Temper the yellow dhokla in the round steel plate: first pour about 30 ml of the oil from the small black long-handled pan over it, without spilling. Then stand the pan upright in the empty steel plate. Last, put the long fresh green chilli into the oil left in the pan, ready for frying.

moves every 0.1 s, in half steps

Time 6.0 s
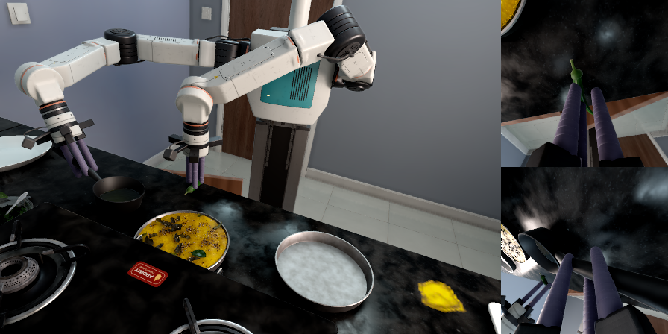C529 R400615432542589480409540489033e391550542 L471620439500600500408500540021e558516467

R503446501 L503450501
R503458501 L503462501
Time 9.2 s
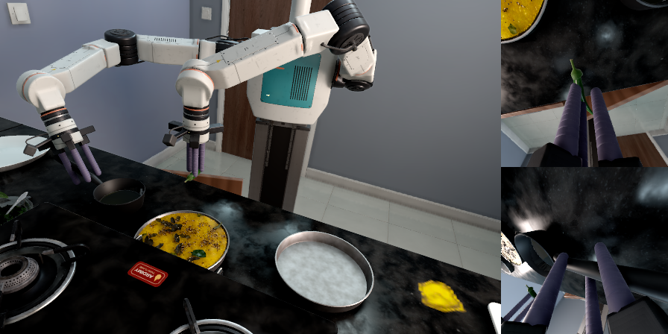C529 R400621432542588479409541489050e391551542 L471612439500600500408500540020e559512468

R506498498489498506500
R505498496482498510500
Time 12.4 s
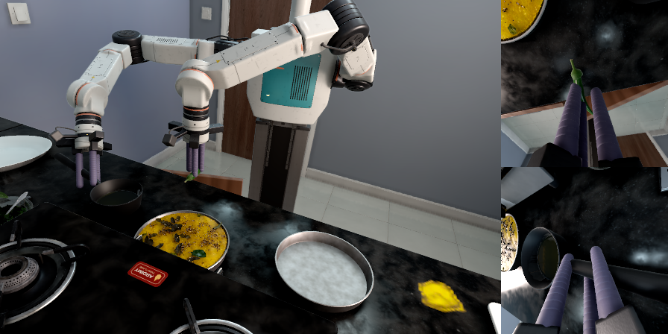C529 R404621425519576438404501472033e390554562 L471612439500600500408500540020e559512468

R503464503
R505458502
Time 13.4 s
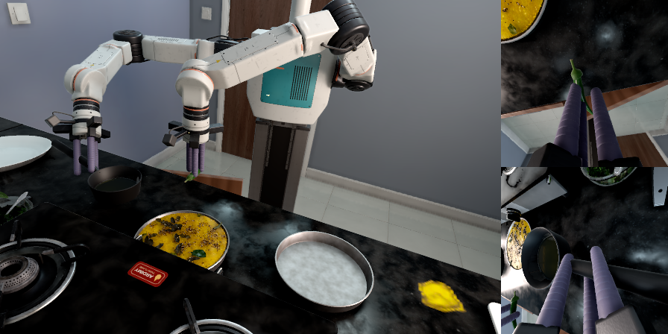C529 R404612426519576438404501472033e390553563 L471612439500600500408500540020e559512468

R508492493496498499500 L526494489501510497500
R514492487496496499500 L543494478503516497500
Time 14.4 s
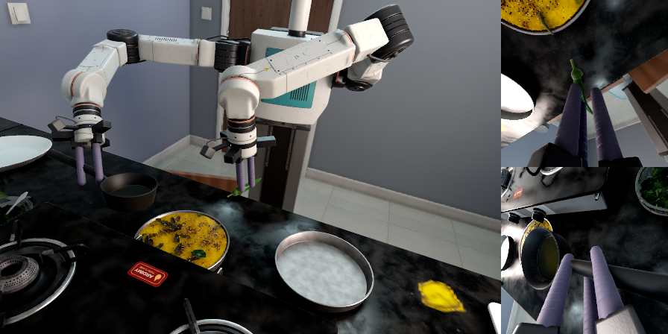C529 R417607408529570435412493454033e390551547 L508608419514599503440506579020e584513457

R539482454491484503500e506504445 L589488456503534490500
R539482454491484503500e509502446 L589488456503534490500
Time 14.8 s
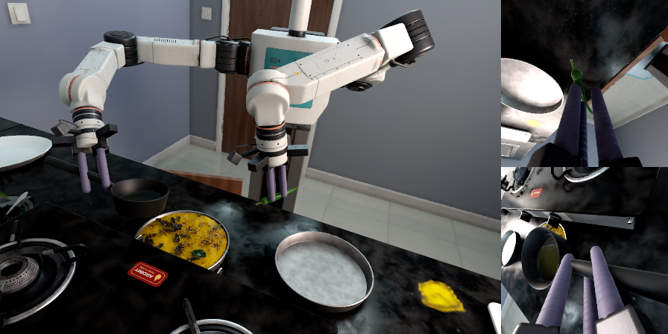C529 R425604397535567434418487444033e392551537 L528606408521598502463506593020e596515455

R539480454491484503500e514502444 L590488456503532490500
R541482454491484503500e516504443 L590488456503534490500
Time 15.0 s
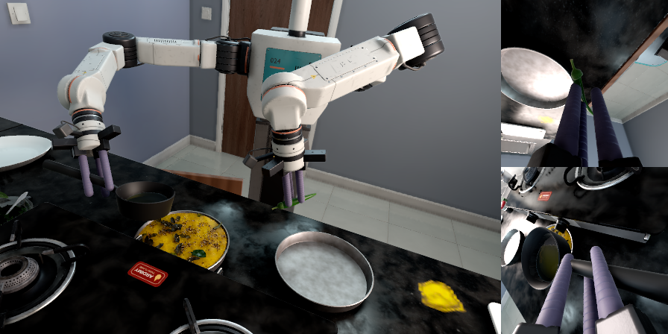C529 R429602391538565434422484439033e393551531 L538605403525597500475506597020e602515455

R542480456491486503500e517506445 L590488456505534490500
R540480456491486503500 L590488456505532490500
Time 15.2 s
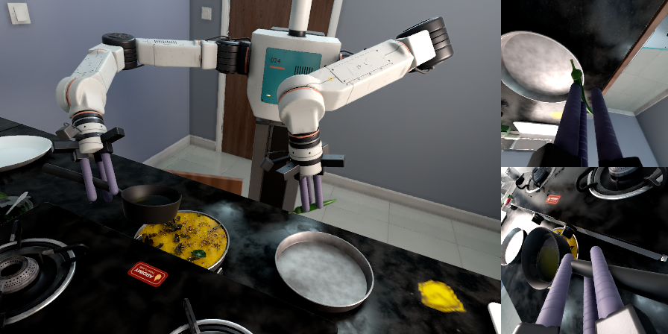C529 R434601386541564435426481435033e395552525 L548604397528596499489505599020e608517454

R542480456490484501500 L589488456503532490500e544518497
R542480456490484501500 L590488456503534490500e546522499
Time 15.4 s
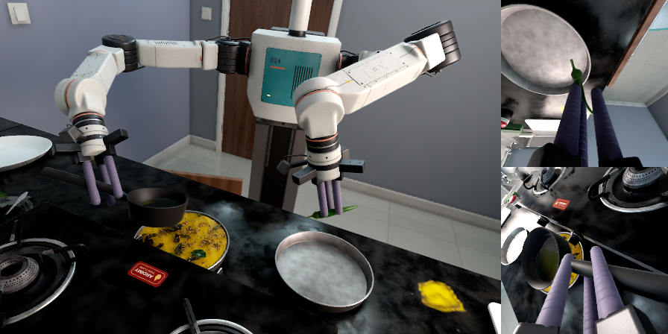C529 R438599381544562435431478431033e398552520 L558602392531595496502503600020e613518454

R542478456491486503500 L590490456504534492500e544522499
R539480461492486503500 L590488456504534492500e542520500
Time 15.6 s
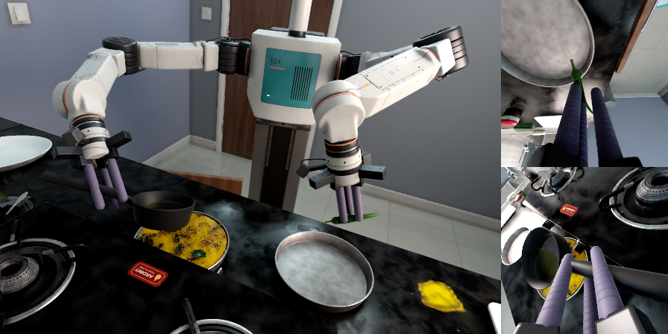C529 R442597375547561436435474428033e400553514 L568602387534594494515501599020e619520455

R534482465492488503500 L590486456503532490500e540522501
R528484471494490500500 L582488461503530490500e534522501
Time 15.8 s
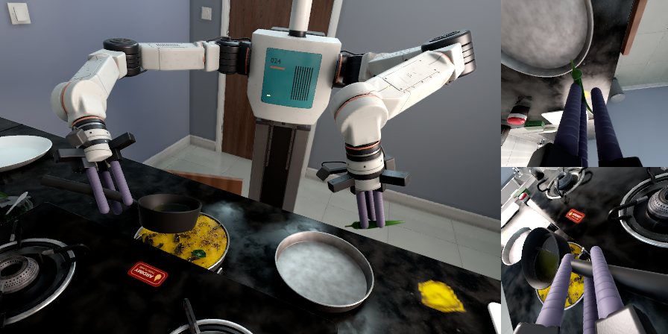C529 R446596371549560437440471426033e403553510 L578600382536593491527499596020e625522455

R522488479496492499500 L567492468502526493500e528520501
R514490486 L549492476501518496500
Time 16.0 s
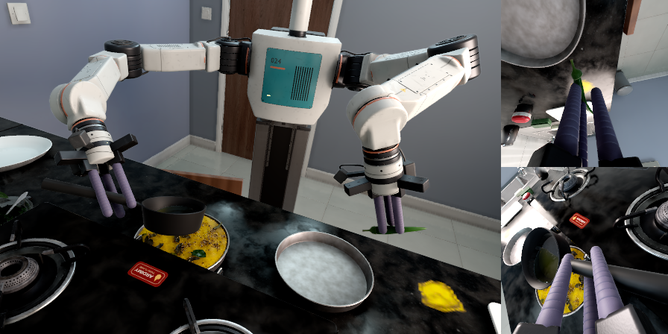C529 R448595368551559438442470424033e405553506 L585600378537592488537497593020e629523456

R511490494497498499500 L531494487501510496500
L516496497
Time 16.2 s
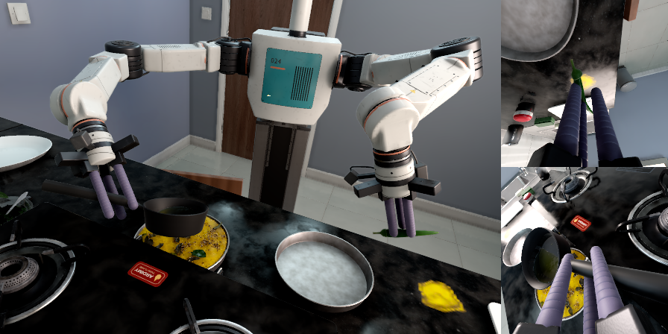C529 R449595367551559438443469424033e406553505 L588599376538592487541496591020e631524456

hold
hold
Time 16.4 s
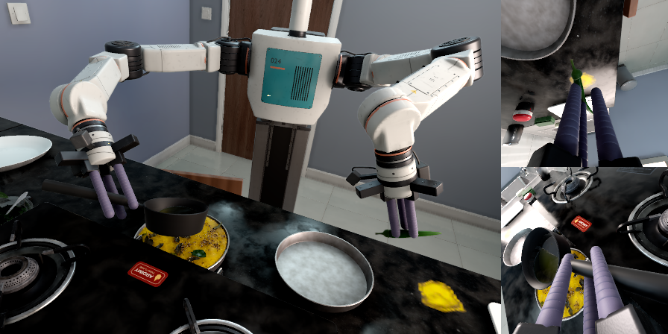C529 R450594367552558437443469424033e406554505 L590599376538591487541495591020e631524456

R503496501
hold
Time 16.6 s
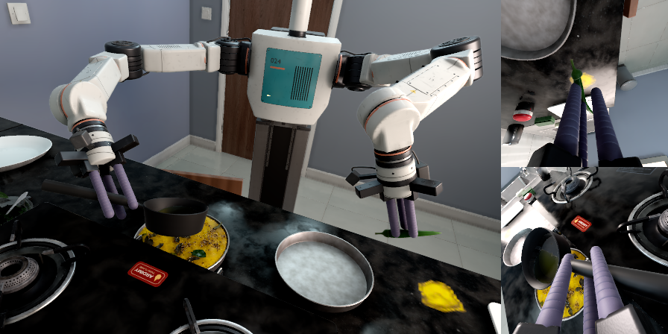C529 R450594367552558437443469424033e406554505 L589599376539591487541495591020e631524456

hold
hold
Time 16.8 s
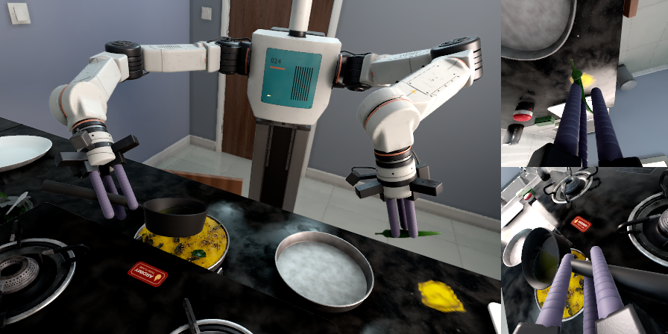C529 R450594367552558437443469424033e406554505 L589599376539591487541495591020e631524456

hold
R502494506 L499498504
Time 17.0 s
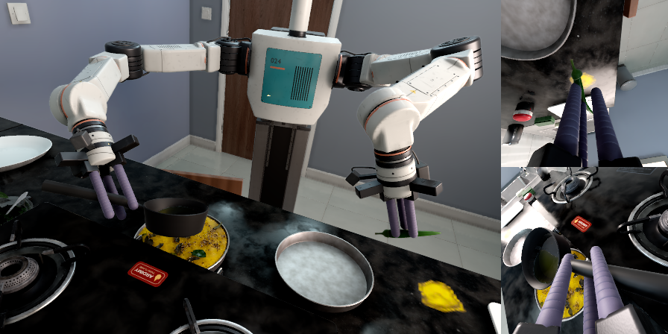C529 R450594367552558437443469424033e406554505 L589599376539591487541495591020e631524456

hold
hold
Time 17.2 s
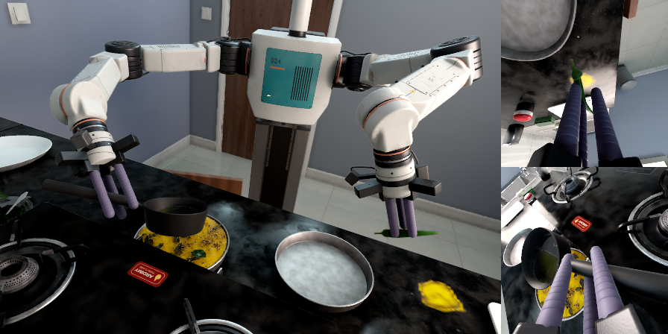C529 R450594367552558437443469424033e405553505 L589599376539591487541495591020e631524456

hold
L503498501
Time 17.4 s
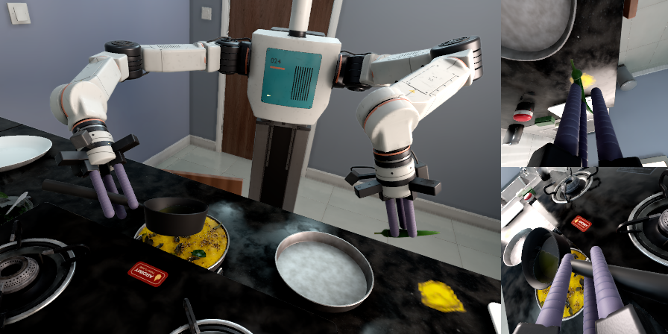C529 R450594367552558437443469424033e405553505 L589599376539591487541495591020e631524456

hold
hold
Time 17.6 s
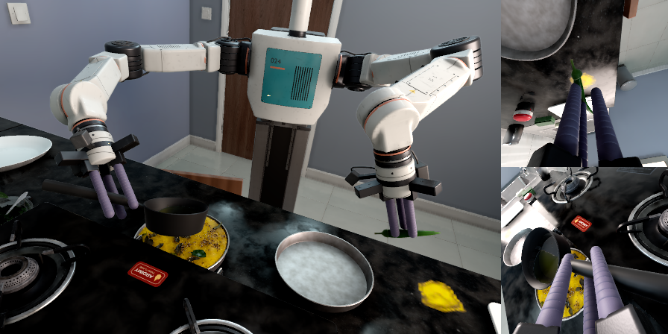C529 R450594367552558437443469424033e405553505 L589599376539591487541495591020e631524456

hold
hold
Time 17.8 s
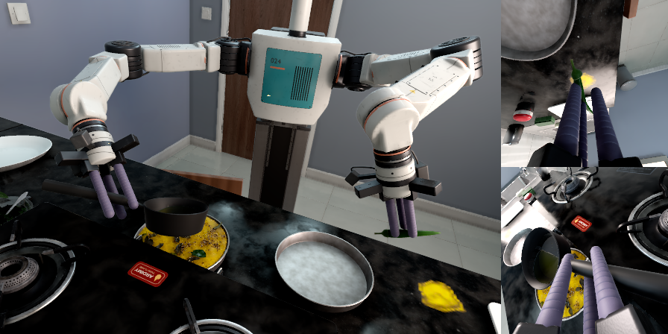C529 R450594367552558437443469424033e405553505 L589599376539591487541495591020e631524456

hold
hold
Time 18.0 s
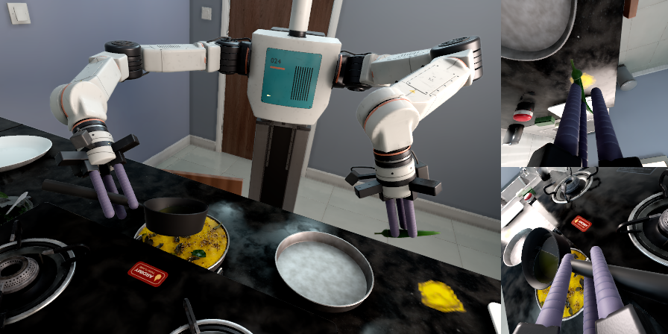C529 R450594367552558437443469424033e405553505 L589599376539591487541495591020e631524456

hold
hold
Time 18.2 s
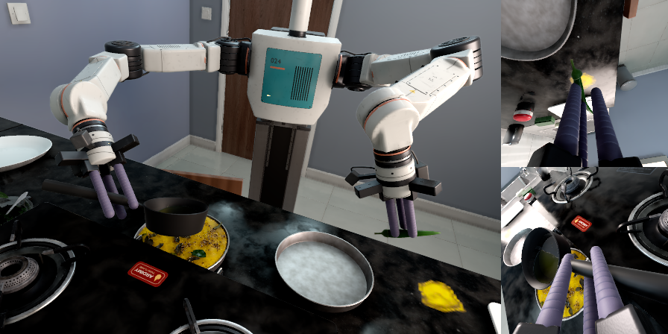C529 R450594367552558437443469424033e405553505 L589599376539591487541495591020e631524456

hold
R503496503496500499500
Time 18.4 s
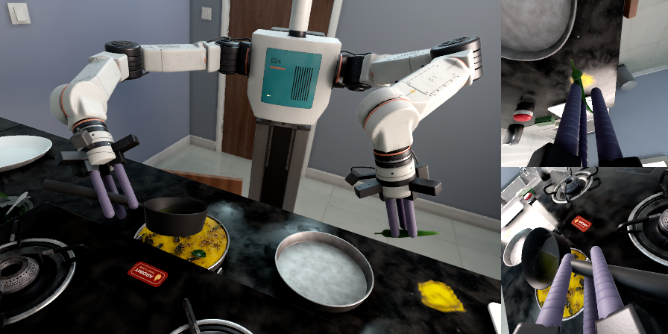C529 R450594367552558437443469424033e405553505 L589599376539591487541495591020e631524456

R504496505491500499500
R502496506483500500500
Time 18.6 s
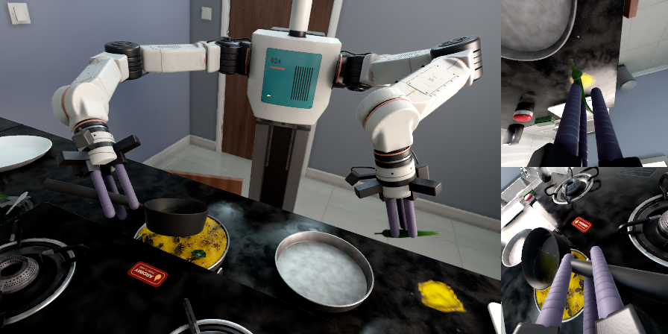C529 R450594367552556435443466425033e405554507 L589599376539591487541495591020e631524456

R503496508477498500500
R503498509475498500500
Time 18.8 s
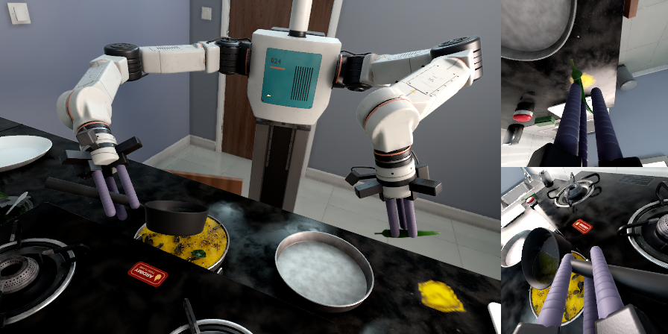C529 R450594367552551431443460428033e403557510 L589599376539591487541495591020e631524456

R501498510473500501500
R501496510475500500500
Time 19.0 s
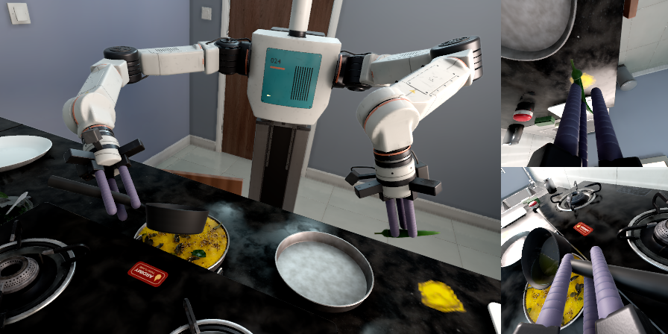C529 R450595368551544426444452433033e401560513 L589599376539591487541495591020e631524456

R503494509477500500500
R505492509478500499500
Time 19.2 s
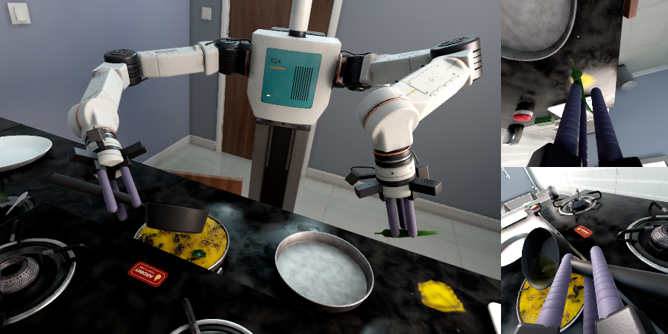C529 R450594369551537422444446437033e400563516 L589599376539591487541495591020e631524456

R505490509483498500500
R503488509485498499500
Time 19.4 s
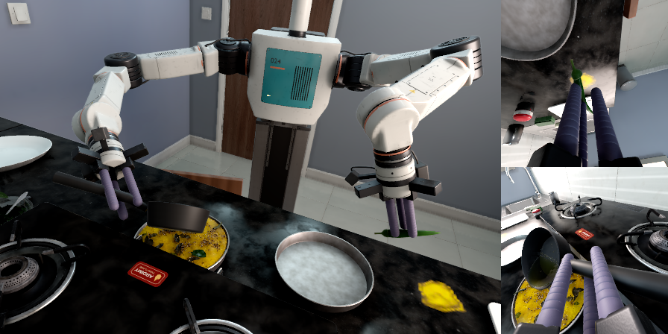C529 R450594370551532420445441441033e400566518 L589599376539591487541495591020e631524456

R504488511483500500500
R504490511483500500500
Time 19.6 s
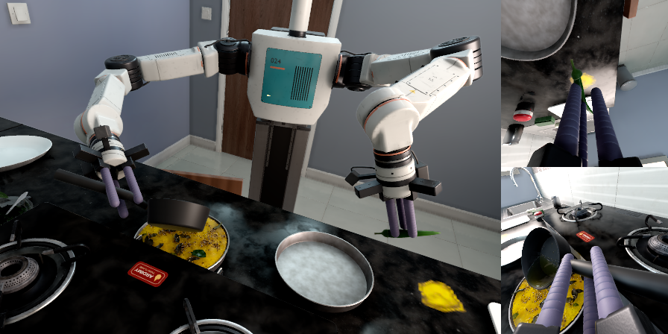C529 R450593371551527418445438445033e399568520 L589599376539591487541495591020e631524456

R503488509485500499500
R503488509485500501500
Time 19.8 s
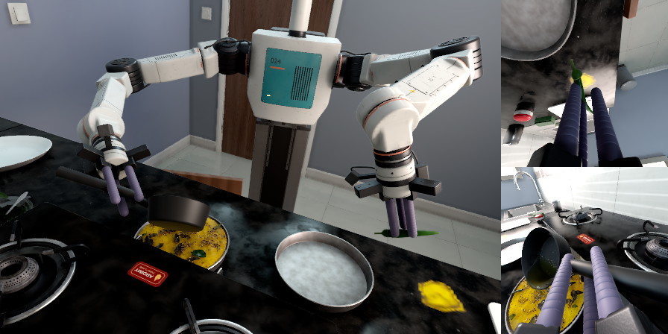C529 R450592371551522417445434449033e399571521 L589599376539591487541495591020e631524456

R503490509485500501500
R503492508489500500500
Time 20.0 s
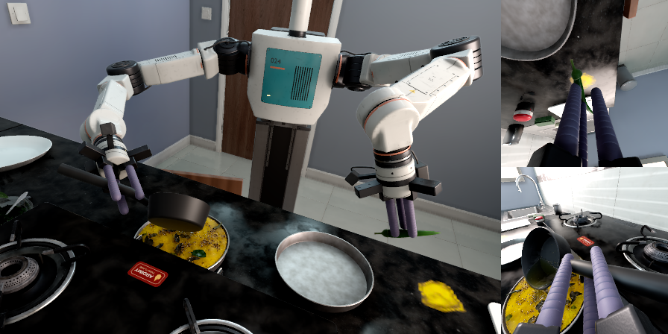C529 R450591372551518416445431452033e399574523 L589599376539591487541495591020e631524456

R502492506493500498500
R503492503495500498500
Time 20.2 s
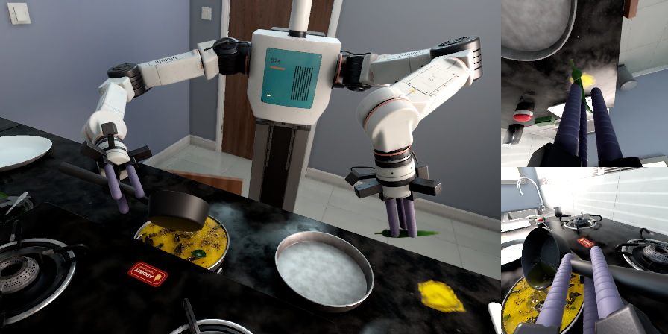C529 R450591373551516415445430454033e399576524 L589599376539591487541495591020e631524456

R505496502497500499500
hold
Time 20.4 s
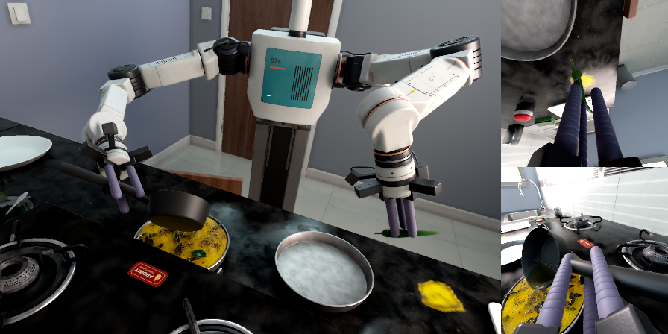C529 R450591373551515415445430455033e399576524 L589599376539591487541495591020e631524456

hold
R502496499504500499500
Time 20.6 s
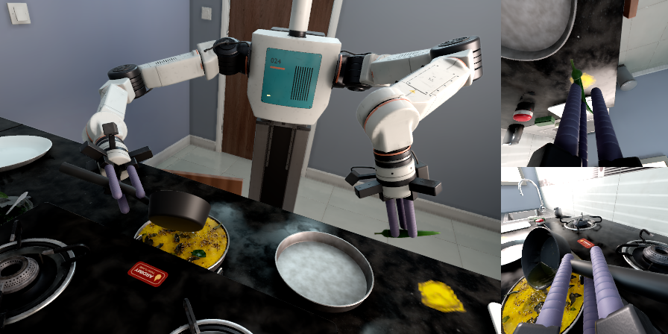C529 R450591373551515415445429455033e399576524 L589599376539591487541495591020e631524456

R501500497508500499500
R502504495518500498500
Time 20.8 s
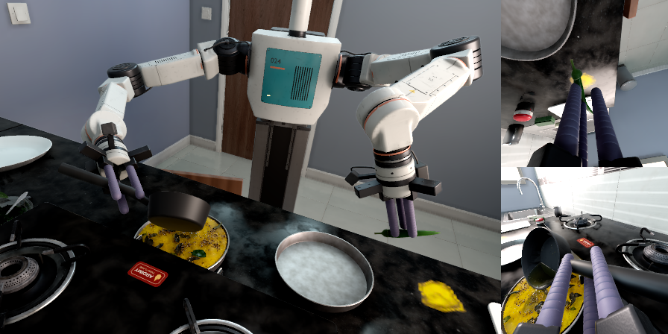C529 R450591372551518416445431453033e399574523 L589599376539591487541495591020e631524456

R503508490527500497500
R500506487533500497500e510456461
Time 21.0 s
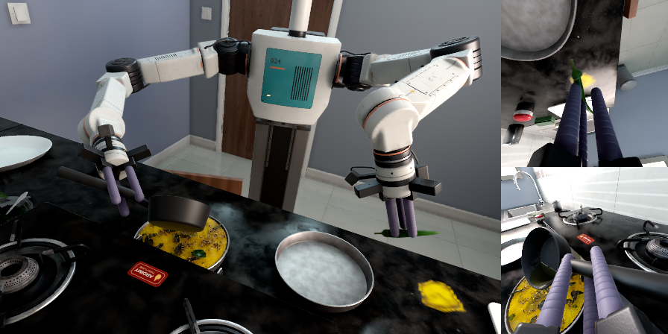C529 R450593371551526418445436446033e399569520 L589599376539591487541495591020e630524456

R500508487535500496500
R500504489535500496500
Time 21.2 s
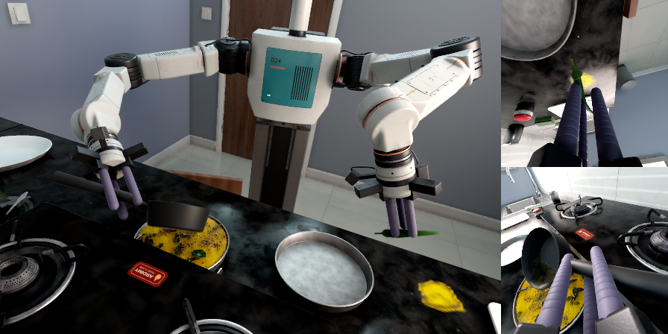C529 R450594369551536422444445438033e400564516 L589599376539591487541495591020e631524456

R502500493535500496500
R501496496535502496500
